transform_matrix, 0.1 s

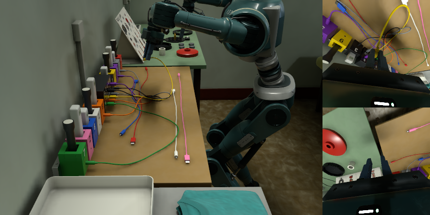R 402 -317 181, 21 3 -98, -15 99 -1, 26. L 472 121 180, 23 26 -94, -76 65 0, 10. Base. Camera 24 1534 638, 24 -87 -43, -97 -25 -2
right matrix: -0.965 -0.150 0.214 0.402 -0.148 0.989 0.026 -0.317 -0.215 -0.006 -0.977 0.181; gripper: 0.026
left matrix: -0.606 -0.763 0.226 0.472 -0.716 0.647 0.263 0.121 -0.346 -0.002 -0.938 0.180; gripper: 0.010
base: 0.000 0.000 0.000

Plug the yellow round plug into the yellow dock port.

right matrix: -0.965 -0.151 0.213 0.402 -0.148 0.989 0.027 -0.317 -0.215 -0.006 -0.977 0.180
left matrix: -0.724 -0.636 0.267 0.513 -0.599 0.771 0.215 0.093 -0.342 -0.005 -0.940 0.155; gripper: 0.000
